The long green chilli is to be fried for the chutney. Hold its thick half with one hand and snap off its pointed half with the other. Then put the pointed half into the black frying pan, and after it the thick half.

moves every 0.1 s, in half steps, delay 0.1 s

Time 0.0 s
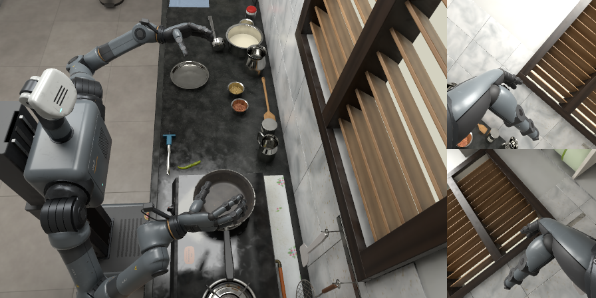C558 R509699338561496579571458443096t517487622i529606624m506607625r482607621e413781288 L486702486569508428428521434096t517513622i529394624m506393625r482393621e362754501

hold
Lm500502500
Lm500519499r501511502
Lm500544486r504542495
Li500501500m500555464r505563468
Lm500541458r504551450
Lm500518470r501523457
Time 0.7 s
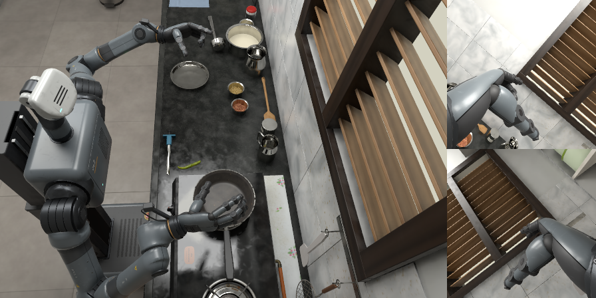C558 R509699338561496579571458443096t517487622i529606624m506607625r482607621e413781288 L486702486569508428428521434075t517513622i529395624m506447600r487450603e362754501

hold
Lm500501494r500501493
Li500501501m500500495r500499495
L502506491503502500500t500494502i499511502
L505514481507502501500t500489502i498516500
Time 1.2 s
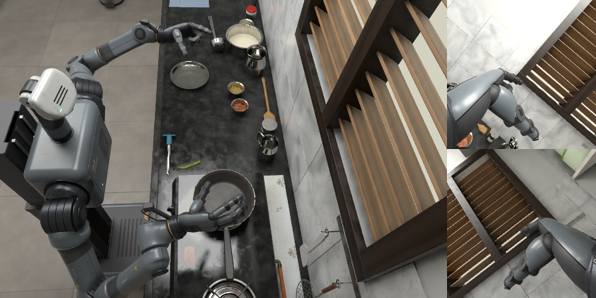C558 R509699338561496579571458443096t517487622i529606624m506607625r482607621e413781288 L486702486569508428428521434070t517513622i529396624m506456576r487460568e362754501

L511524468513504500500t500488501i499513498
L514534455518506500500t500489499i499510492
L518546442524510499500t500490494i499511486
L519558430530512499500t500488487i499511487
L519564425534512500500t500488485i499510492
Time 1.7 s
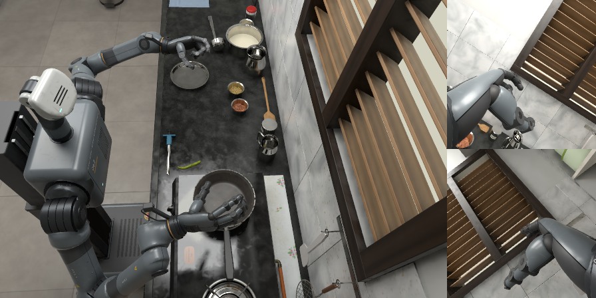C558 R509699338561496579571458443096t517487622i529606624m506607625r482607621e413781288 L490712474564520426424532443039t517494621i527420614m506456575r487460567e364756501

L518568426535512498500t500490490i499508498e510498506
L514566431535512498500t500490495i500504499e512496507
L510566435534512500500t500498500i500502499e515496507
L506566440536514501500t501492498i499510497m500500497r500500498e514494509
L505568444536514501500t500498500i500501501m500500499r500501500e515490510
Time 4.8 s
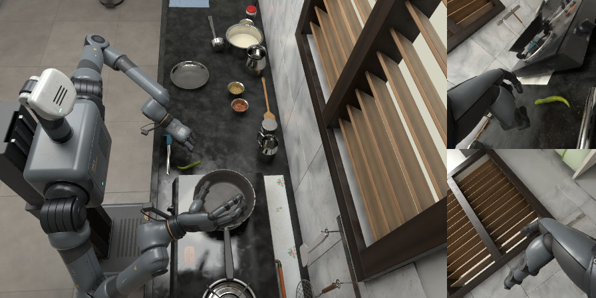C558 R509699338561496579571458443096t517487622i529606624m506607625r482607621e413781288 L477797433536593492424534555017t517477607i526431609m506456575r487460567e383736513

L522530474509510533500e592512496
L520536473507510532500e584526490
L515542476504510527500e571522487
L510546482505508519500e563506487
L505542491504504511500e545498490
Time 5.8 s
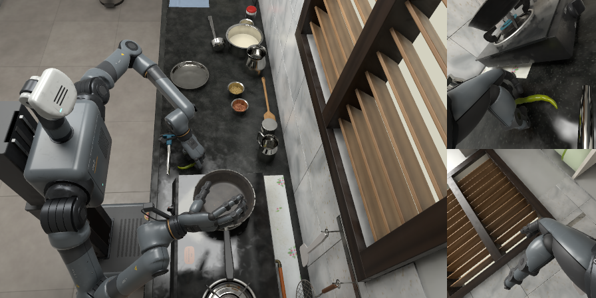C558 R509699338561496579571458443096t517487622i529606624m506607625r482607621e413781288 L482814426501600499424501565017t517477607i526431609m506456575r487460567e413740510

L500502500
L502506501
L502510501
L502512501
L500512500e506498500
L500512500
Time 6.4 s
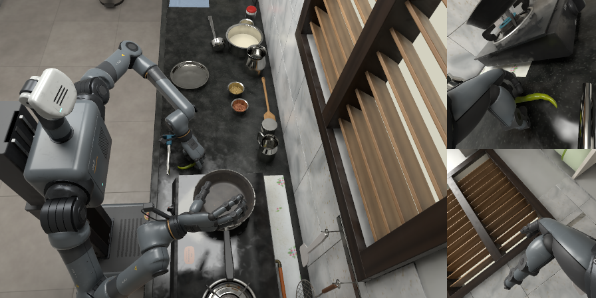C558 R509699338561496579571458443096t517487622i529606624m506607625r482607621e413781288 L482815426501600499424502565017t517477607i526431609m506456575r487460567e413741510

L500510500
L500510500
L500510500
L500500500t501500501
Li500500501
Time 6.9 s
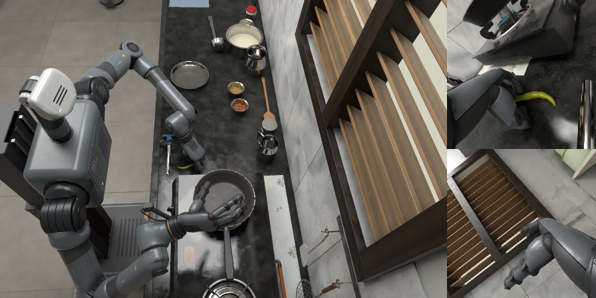C558 R509699338561496579571458443096t517487622i529606624m506607625r482607621e413781288 L482818426501600498424502565017t517477607i526431608m506456575r487460567e414741509

Lt501501501
hold
hold
hold
hold
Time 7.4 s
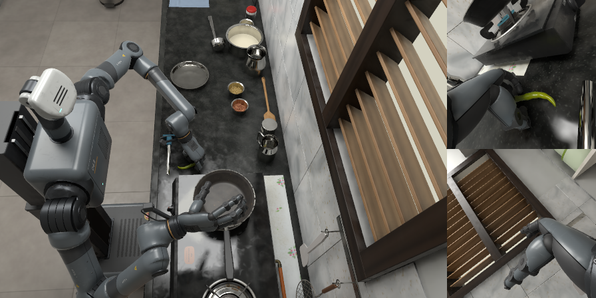C558 R509699338561496579571458443096t517487622i529606624m506607625r482607621e413781288 L482817426501600499424502565017t517477607i526431609m506456575r487460567e414741509

L500504500
Li500499500
hold
hold
Lt500495500i500505500
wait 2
Li500505500
Li500505500
Lt500498500i500505500
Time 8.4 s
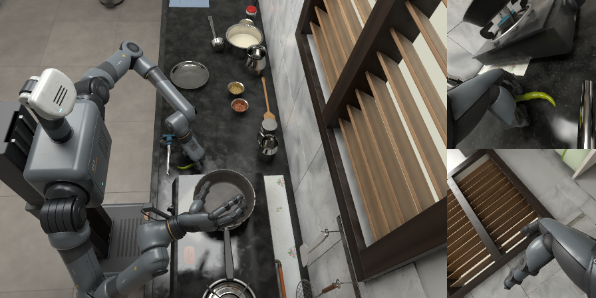C558 R509699338561496579571458443096t517487622i529606624m506607625r482607621e413781288 L482817426501600499424502565010t517473607i526436609m506456575r487460567e414741509

Lt500497500i500505500
Lt500496500i500505500
Li500505500
Lt500497500i500504500
Lt500501500i500500501
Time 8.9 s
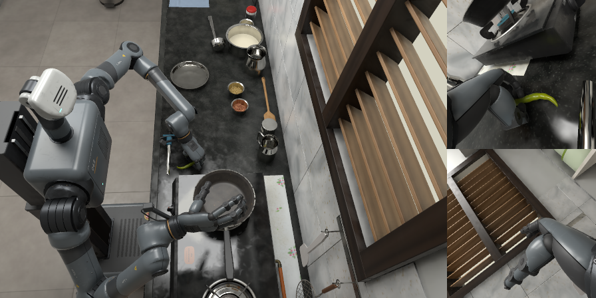C558 R509699338561496579571458443096t517487622i529606624m506607625r482607621e413781288 L482817425501600499424502565002t517469607i525444609m506456575r487460567e414741509

Lt501497499i500503498m500500499r500500499
Lt501492497i500507495m500500497r500500497
Lt501489496i499510494
Lm500500497r500500497
Lt502489496i499510495m500500497r500500497
Lm500500497r500500497
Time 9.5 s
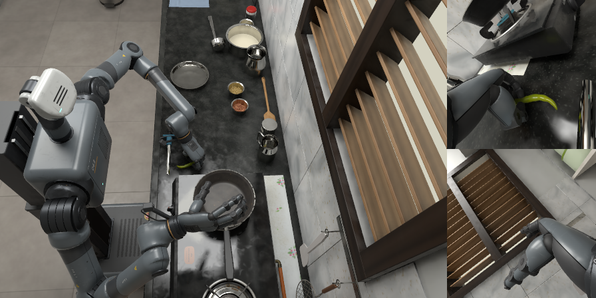C558 R509699338561496579571458443096t517487622i529606624m506607625r482607621e413781288 L482818426501600499424502565000t517467606i525446607m506456572r487460564e414741509

Li499510495m500500497r500500497
Lm500500497r500500497
R503504503500500503500t500505501i499495501m500495500r500495500 L502496501t503486494i499512492m500500497
R506510508501502508500t500511502i499489501m500489500r501489500 L502486501t503485494i499513492m500500497r500499498
R511516515501504514500t500511501i499489501m500488500r501488500 L500472500498500499500t504484493i499514492m500500497r500499498
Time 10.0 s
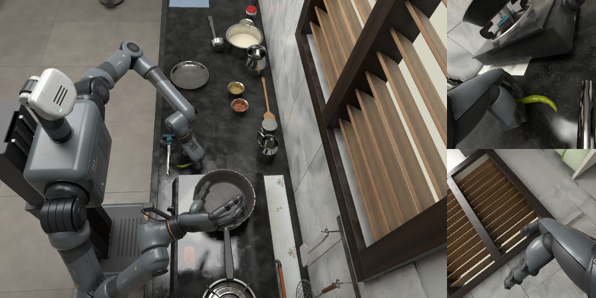C558 R510700338561496579571458443096t517488622i529604624m506606625r482605621e413781288 L482817426501600499424501565000t516467606i524447608m506456567r487460559e414741509

R516524521499504520500t500512500i499488500m500488500r501489500 L501462498498500496500
R518532528499504526500t500511500i499488500m500488500r501488500 L507448495498500496500i499514491m500499498r500499499
R521538534500508531500t500503500i500498500m500499500r501494500 L512434492497500495500
R523542535500508537500t500513500i500493500m500495500r501494500 L522424487496500492500
R522542536500508537500t500504500i500497500m500496500r500497500 L534414479496498489500
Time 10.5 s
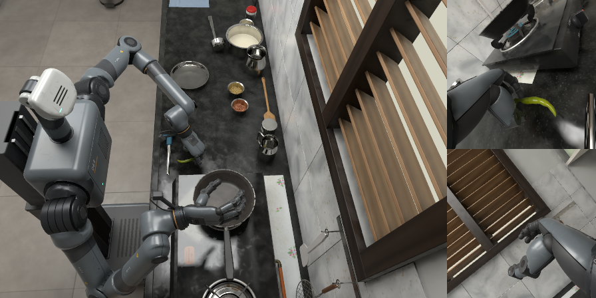C558 R514708344564509576576474440065t517505624i527586625m506588625r484587621e421782292 L484805425504600497424505565000t515466607i524447608m506455564r487458557e414734511

R522542536500508537500t500509500i500496500m500497500 L544412472496498486500
R520542538499508538500t500498500i500500499m500499500e560482519 L554416467494498485500
R518542538499508538500i500501500m500499500e559472510 L561424462494498485500
R516540540500508537500i500501500e557454488 L563432459494500485500
R515540538500508537500e556440477 L563436459496500483500
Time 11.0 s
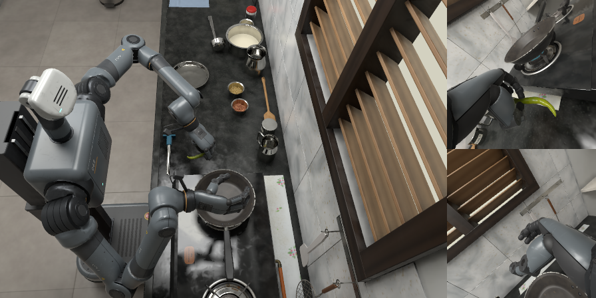C558 R520720355562531572575502434057t517511624i527584624m506585625r484584621e436777296 L497782417517598493424518563000t515466607i524447608m506455563r487458557e421732509

R513542537499508538500m500499500e556436479 L563440459496498483500
R510542537499506538500e554436488 L565444460494498482500
R509540539500506537500e551440498 L565450460493498484500
R509540539500506537500e549442504 L565454460493498484500
R506540539500506537500e546442510 L563458459494498482500
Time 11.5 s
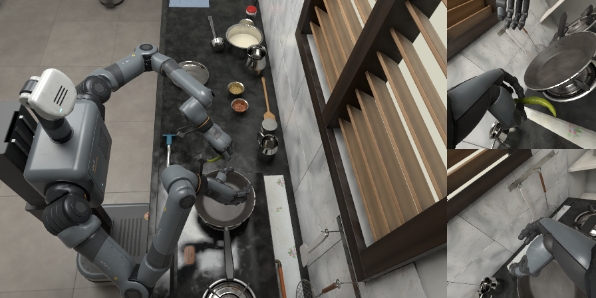C558 R523733366552551568565528429058t517510624i527584625m506584625r484584621e450761292 L515766405531594488427532561000t515466607i524447608m506455563r487458557e436736501

R505536535500506534500e540450515 L563462459496498483500
R502530528500506528500e531460516 L562466460496498483500
R499524523499504523500e525468513 L556470464494498485500e537488466
R499516517500502518500e518478510 L546476470495498488500e530480473
R498508512501502511500e510486506 L535478477496500489500
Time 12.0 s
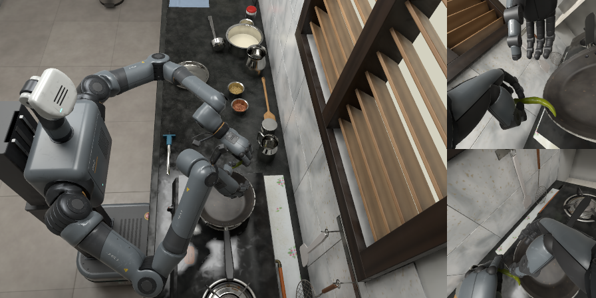C558 R523742375539565565550545426058t517510624i527584625m506584625r484584621e460748296 L533756394545588484432545558000t515466607i524447608m506455563r487458557e448737490

R498504506 L525482482498500490500e516492484
L516490490e511490491
Le504490498
R500500500
hold
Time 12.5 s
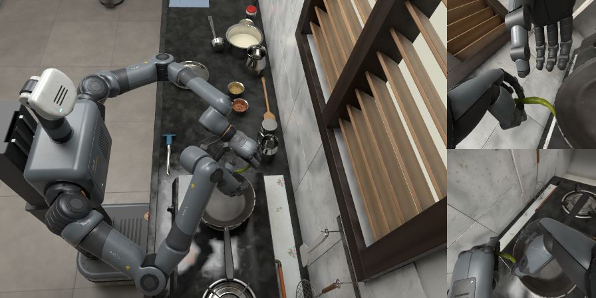C558 R523744376536567565547547425058t517510624i527584625m506584625r484584621e461746296 L539752390550585483434550557000t515466607i524447608m506455563r487458557e452733487

L500500500t506485492r500499499
hold
L500498500
R500504503t500505500i499494500m500494500r500495500
R504514508503502497500t500511500i499489500m500489500r501489500e498500496
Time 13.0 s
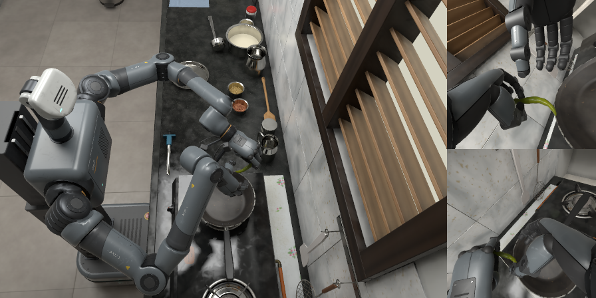C558 R523744376536567565547547425058t517510624i527584625m506584625r484584621e461747296 L539752390550585483435550557000t516466607i524447608m506455563r486457556e452733487

R507528516502504494500t500511500i499488500m500488500r501488500e496498492
R511538525504504493500t500511500i499489500m500489500r501489500e497502497
R512538526505504494500t500508500i499495500m500495500r500494500e499510507
R513534524t500503500i500496500m500496500r500496500e503514513
R512524520t500499500m500499500e504510514
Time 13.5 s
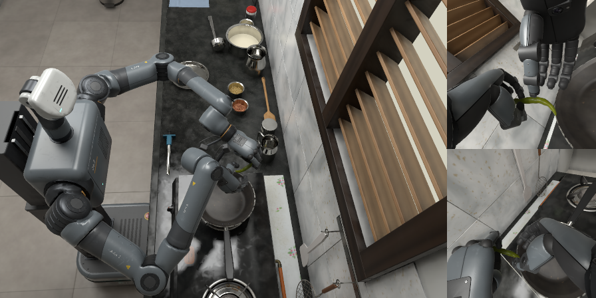C558 R526751381541563566547547425029t517524624i526569625m506569625r485569621e461748296 L539752390550585483434550557000t516466607i524447608m506455563r486457556e452733487

R510516516500500497500t500504499i500495499m500497499
R505510509t500502500i500499500m500499500
Ri500501500
R500500500m500501500
hold
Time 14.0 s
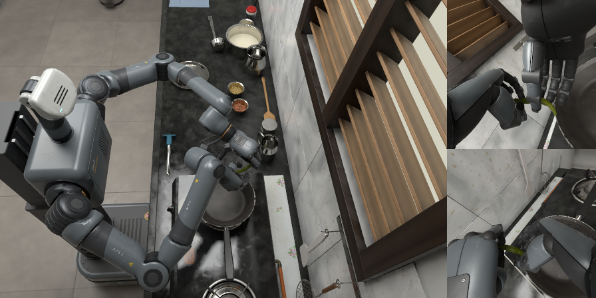C558 R528756385543562566547547425024t517526624i525567625m506567625r486568621e462749299 L539752390550585483435550557000t516466607i524447608m506455563r486457556e452733487

hold
Rt500506500i500495500m500495500r500494500
Rm500495500
Rt500506500i500495500m500495500r501494500
Rt500505500i500495500m500495500r501494500
Rt500505500i500495500m500495500r501494500 Lt507485492i499514490
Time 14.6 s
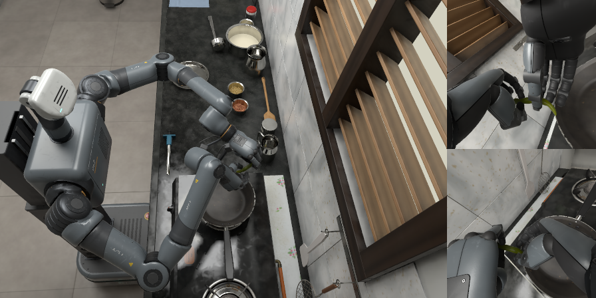C558 R528756385542562566547547425013t517532624i525562625m506562624r486561621e462749299 L539752390550585483434550557000t516466607i524447608m506455563r486457556e452733487

Rt500505500i500495500m500495500r501494500
Rt500501500i499495500m500495500r501494500
Rt500504498i500498499m500499499r500497500
Rt501508497i500497498
Rt501509497
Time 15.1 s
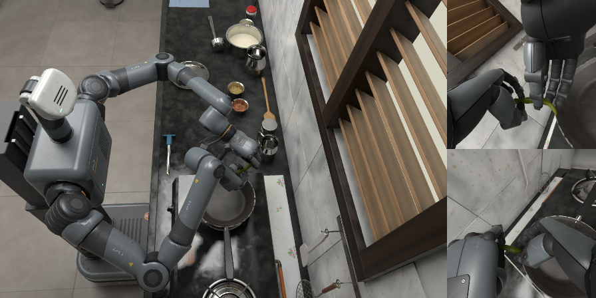C558 R528755384543562566547547425007t517534624i524558625m506558625r487553621e462749299 L539752390550585483435550557000t517466607i524447608m506455563r486457556e452733487

Ri500496499m500498499
hold
Rt501506499
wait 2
Rt502514495i499492497m500496498
Rt503524490i499486494m500493497
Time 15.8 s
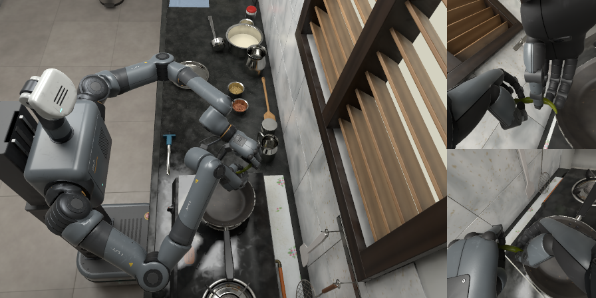C558 R528755384543562566547547425006t517536624i525559625m506559624r487553621e462749299 L539752390550585483435550557000t517466607i524447608m506455563r486457556e452733487

Rt504530486i499482492m500490496
hold
R497500500i499482492 L500500500
R494502498r500499499
R491504495
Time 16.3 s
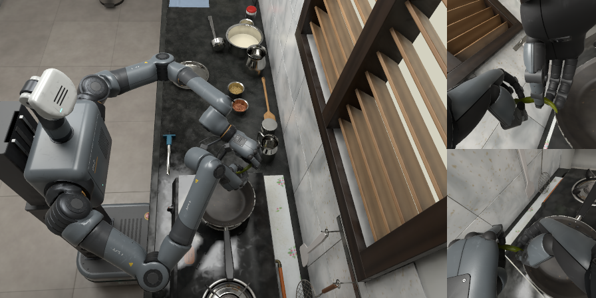C558 R528756384543562566547547425003t516538623i524558624m506558624r487553621e462749299 L539752390550585483435550557000t517466607i524447608m506455563r486457556e452733487

R488506495
R485508493
R481510492
R479514490
R482508490
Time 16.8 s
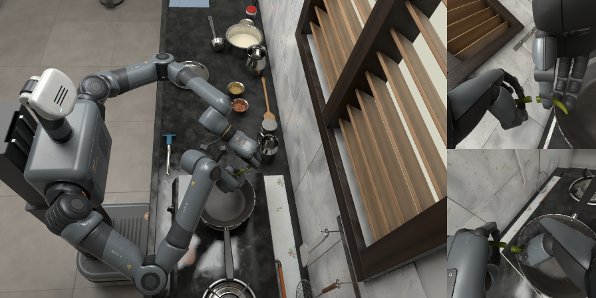C558 R524757383542562566547547425003t516538623i524558624m506558625r487552621e460750297 L539752390550585483435550557000t518467607i524447608m506455563r486457556e452733487

R485506493
R487506494
hold
hold
Rt506528487m500489495
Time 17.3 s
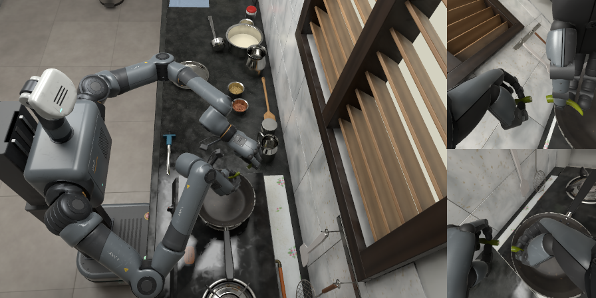C558 R521759381543562566547547425003t516538623i524558624m506558625r487553621e458751294 L539752390550585483435550557000t518467607i524447608m506455563r486457556e452733487

R500500500
hold
R497498495496502502500
R495496488492504504500e508478496
R491494482486508504500e515460494
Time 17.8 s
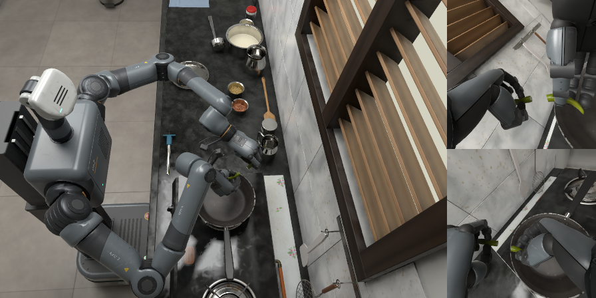C558 R521759381543564564546546424003t516538623i524558624m506558624r487552621e458751294 L539752390550585483434550557000t518467607i524447608m506455563r486457556e452733487

R488494477481510507500e518450494
R484504469477512509500e517448496
R484518463474514509500e512450495
R484536463475512508500e506456490
R484550469481508507500e502464491
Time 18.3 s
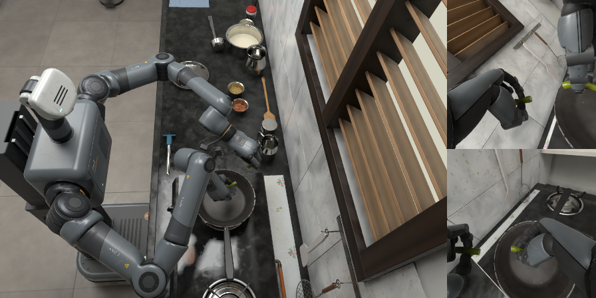C558 R517761372544578545535532412003t516538623i524558624m506558624r487552621e462738292 L540752390550585483434550557000t518467607i524447608m506455563r486457556e452733487

R489554475488506505500e499474492
R493548484493504502500e498480490
R495538491496502502500
R497524495
R497514497
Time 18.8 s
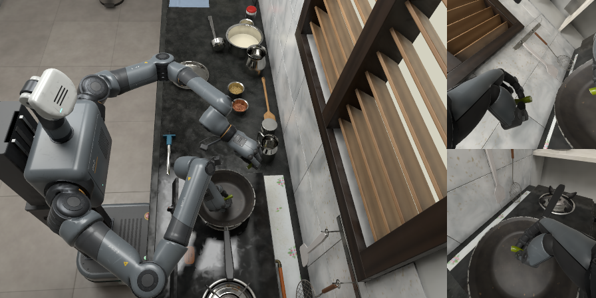C558 R515774367543583536530524408003t516538623i524558624m506558624r487552621e462732290 L539752390550585483434550557000t518467607i524447608m506455563r486457556e452733487

hold
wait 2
R500500500t503515495i499491497m500494498
R500502500t500501500i500499500m500499500
Rt500499500i500501500m500501500r500501500
Rt500499500i500502500m500502500r500502500 L498500499
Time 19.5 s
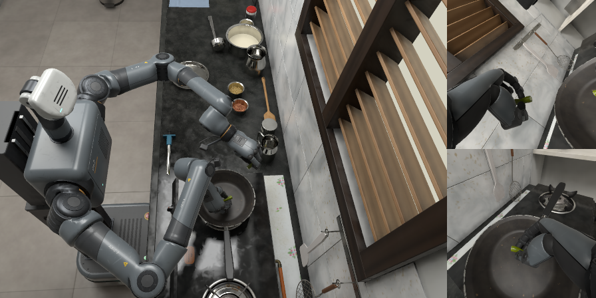C558 R515775366543583536530525408005t516537623i525558625m506558625r487552621e461733289 L539752390550585483434550557000t518467607i524447608m506455563r486457556e452733487

Rt500499499m500502499r500503500 L492502491499502502500
R501498498t500498500i500502500m500503500r500504500 L484506482497504503500
R501486493t500491500i501508500m500508500r499509500 L473510473498504506500
R497472485t501486500i501513500m500512500r499514500 L464514462499506507500
R494460476i501510500m500509500 L456516450498508509500
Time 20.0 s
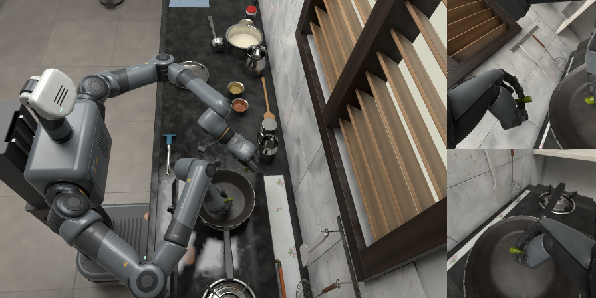C558 R515774366543583536530524408014t516532623i525563625m506564625r486558620e461732289 L536753387548586481434549557000t518467607i524447608m506455563r486457556e452734486

R497450466r499510500 L448520441497510510500
R494442451500502500500t500498500 L448526441497510513500t504484492
R491440435499504502500 L448534444497510513500
R492452423499508502500 L451544446497508510500
R491468414500512500500 L458552454498508509500
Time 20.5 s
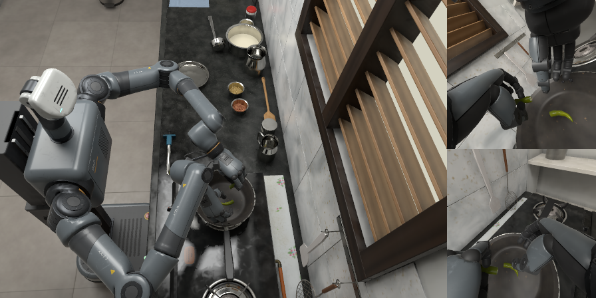C558 R514760354543583535528524407035t517521623i526573625m506572625r485572620e454724280 L523760371537590475435544562000t517466607i524447608m506455563r486457556e455738480

R491482409500514500500 L466554463498506509500
R491492409500514500500 L476554472498504506500e496536483
R492496420500514500500 L483548480499504504500
R491498435500512500500 L486542488
R495498454500508500500 L492532494
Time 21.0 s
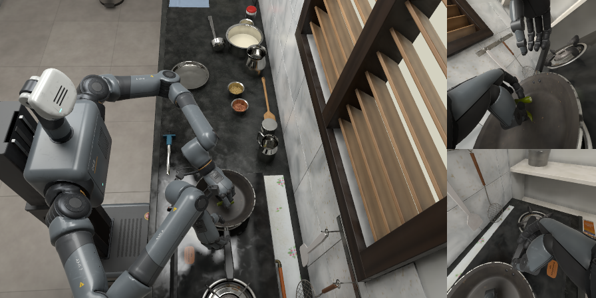C558 R511755330547583530517525405035t517521623i526573625m506572625r485573620e437715267 L514774362529591472435541564000t517466607i524447608m506455563r486457556e456746475

R497498466497506500500 L494522495
R498498480 L497510497
L500504500499502502500
hold
R500500503 L500500500500500500500
